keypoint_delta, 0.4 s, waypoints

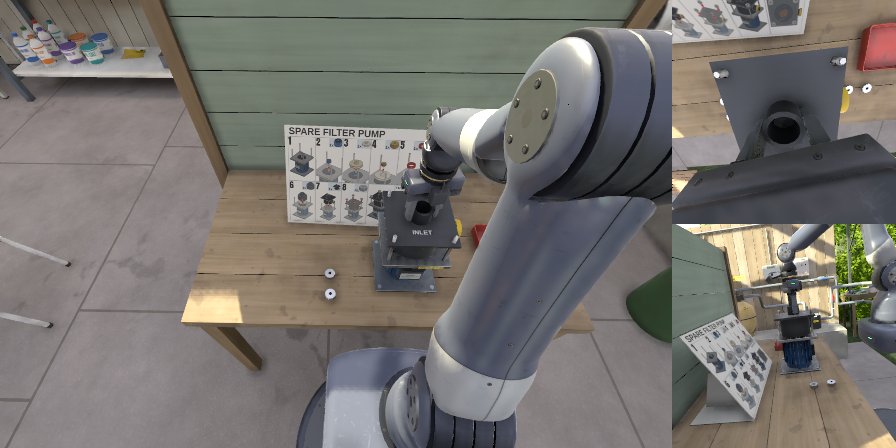R 194 546 428, 0 100 -1, 98 0 17, 49. Base. Camera 799, 0 81 59, 100 0 0

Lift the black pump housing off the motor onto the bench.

R500458501510499501491500498 B500500500
